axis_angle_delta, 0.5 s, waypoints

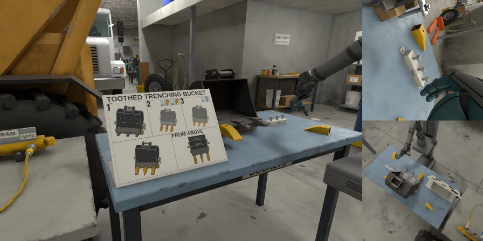R 469 -75 131, -12 -50 -86, 97 -23 0, 70, tips 13 -2 105, 17 80 106, 3 81 106. Base. Camera -190 918 378, 86 -43 -27, -44 -90 0

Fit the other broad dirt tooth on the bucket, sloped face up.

position: -0.7 -9.6 -1.5; rotation: 0.12 -0.07 -0.99 36.8; gripper: 7.0; index: 0.0 0.0 0.0; middle: 0.0 0.0 0.0
base: 0.0 0.0 0.0
